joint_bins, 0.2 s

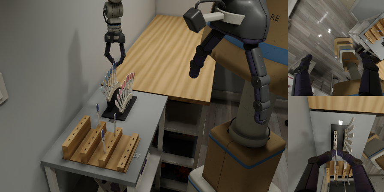R joints 88 93 -122 85 -54 9 -52, 204 -608 201, 5 10 -99, -71 71 4, 0, tips 0 -6 145, 0 7 146. L joints 134 18 -108 96 -83 41 -106, 369 178 536, 0 0 -100, 0 -100 0, 126, tips 0 75 146, 0 -74 147. Torso joints 723. Base. Camera 672 441 770, -43 -72 -54, -87 50 2

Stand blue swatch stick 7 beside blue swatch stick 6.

127 128 127 127 129 129 128 0 128 120 131 128 139 132 128 128 128 128 128 128 128 255 128 128 128 128 128 128 128 128 128 128
